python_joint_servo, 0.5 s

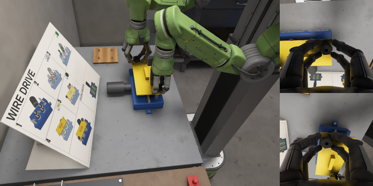R joints -30 -33 83 55 131 133 -30, 396 -17 110, -1 0 -100, -98 -19 1, 22, tips 18 -19 146, 18 19 146, -18 19 146, -18 -20 146. L joints -10 -36 49 106 105 165 21, 336 153 111, 0 0 -100, 7 100 0, 23, tips 19 19 146, 18 -19 146, -18 -19 146, -18 20 147. Torso joints 814. Base. Camera 498 650 635, -13 -66 -74, -99 13 6
right.servo_j([-0.519, -0.582, 1.457, 0.954, 2.290, 2.318, -0.521])
right.gripper.move(0.022)
right.move_thumb(0.018, -0.019, 0.146)
right.move_index(0.018, 0.019, 0.146)
right.move_middle(-0.018, 0.019, 0.146)
right.move_ring(-0.018, -0.020, 0.146)
left.servo_j([-0.173, -0.634, 0.854, 1.851, 1.826, 2.881, 0.358])
left.gripper.move(0.023)
left.move_thumb(0.019, 0.019, 0.146)
left.move_index(0.018, -0.019, 0.146)
left.move_middle(-0.018, -0.019, 0.146)
left.move_ring(-0.018, 0.020, 0.147)
torso.move(0.814)
base.move(0.000, 0.000, 0.000)

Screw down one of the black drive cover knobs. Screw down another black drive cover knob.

right.servo_j([-0.519, -0.598, 1.486, 0.945, 2.290, 2.316, -1.678])
right.move_index(0.018, 0.020, 0.147)
right.move_middle(-0.018, 0.020, 0.146)
left.servo_j([-0.178, -0.655, 0.896, 1.831, 1.814, 2.892, 1.505])
left.move_index(0.018, -0.020, 0.146)
left.move_middle(-0.018, -0.020, 0.146)
torso.move(0.809)
